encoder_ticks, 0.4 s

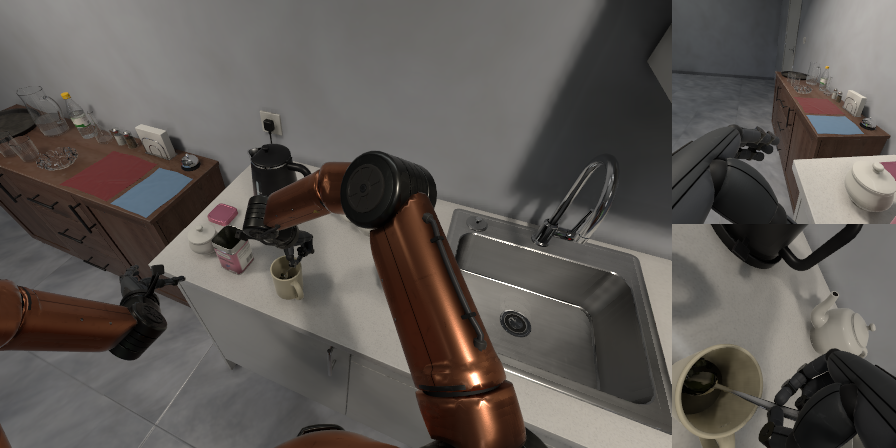R joints 1 61 15 84 105 -63 -78, 551 -132 121, -28 1 -96, 65 -73 -20, 1, tips 15 27 90, 16 43 92, 6 37 57, -9 35 51. L joints 9 51 2 114 12 -53 41, 603 179 167, 68 -47 -56, -57 -82 0, 81, tips 13 18 99, 17 -97 100, 3 -97 102, -11 -97 98. Torso joints 298. Camera 55 -29 778, 64 -26 -72, -37 -93 0
2054,2737,2223,3003,3245,1329,1159,1,15,27,90,16,43,92,6,37,57,-9,35,51,2151,2628,2073,3349,2180,1441,2517,81,13,18,99,17,-97,100,3,-97,102,-11,-97,98,298

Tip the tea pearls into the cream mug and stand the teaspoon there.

2032,2782,2208,2962,3235,1299,1156,1,15,30,89,16,40,90,5,37,58,-8,35,51,2158,2617,2072,3358,2171,1444,2520,81,13,18,99,17,-97,100,3,-98,101,-10,-98,98,298
